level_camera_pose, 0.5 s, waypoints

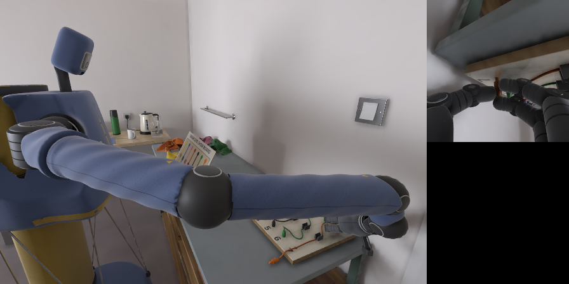R 464 522 623, 10 66 75, -99 0 14, 0, tips 0 -14 158, 15 10 160, -15 3 157. Base. Camera 566, 0 29 96, 100 1 0
R616631406510566575401500514000t500500500i500500500m500500500 B500500500

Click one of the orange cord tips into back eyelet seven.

R616633406508579561401500514000t500502499i500499499m500501501
